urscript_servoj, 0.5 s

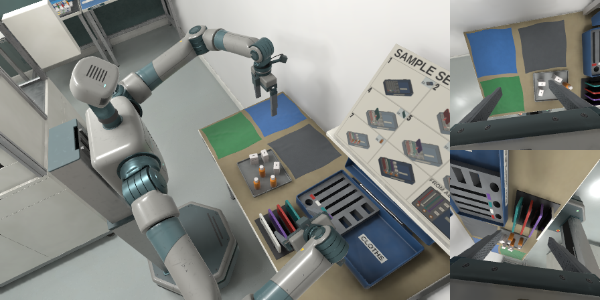R joints 11 70 2 103 -70 95 -80, 464 -452 168, 2 61 -79, -99 -12 -12, 128. L joints 99 17 -87 87 98 -96 70, 630 29 269, 0 0 -100, 0 -100 0, 128. Torso joints 705. Base. Camera 239 -775 1078, 13 63 -77, 90 -40 -18
servoj([0.1966, 1.2219, 0.0366, 1.7890, -1.2246, 1.6658, -1.3956]) # right
rq_move(0) # right
servoj([1.7319, 0.3012, -1.5199, 1.5187, 1.7184, -1.6758, 1.2303]) # left
rq_move(0) # left
set_torso([0.705])
set_base([0.000, 0.000, 0.0000])

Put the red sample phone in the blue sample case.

servoj([0.2343, 1.1121, 0.0047, 1.7422, -1.2433, 1.6882, -1.2457]) # right
set_base([0.000, 0.000, 0.0004])
